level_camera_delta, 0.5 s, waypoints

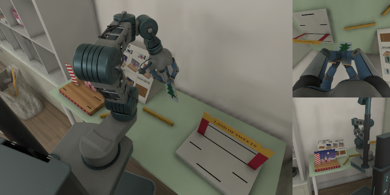R 101 491 603, 39 92 1, 3 -2 100, 5, tips 0 -11 157, 11 0 156, 0 12 156, -12 0 157. Base. Camera 809, 0 71 71, 100 0 0

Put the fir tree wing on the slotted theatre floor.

R331506590505494504495t500520487i471500479m500471479r530500479
